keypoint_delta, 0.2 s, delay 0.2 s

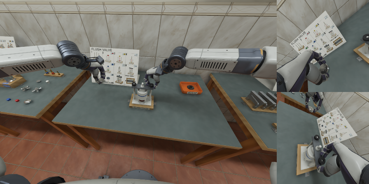R 79 362 426, 1 100 0, -71 0 71, 34, tips 15 22 124, 24 72 126, 6 72 125, -10 40 66, -21 39 60. L -227 338 449, 0 100 0, -13 0 -99, 34, tips 16 -22 124, 24 -70 126, 7 -71 126, -10 -43 56, -22 -42 51. Base. Head 3 45. Camera 541, 0 70 71, 100 0 0

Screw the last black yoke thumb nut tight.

R501501501510500533488500467t500500500i500501500m500500500r500500500l500500500 L500501500502499514498499485t501492499i499503500m500504499r500500500l501501501 B500500500 E499500
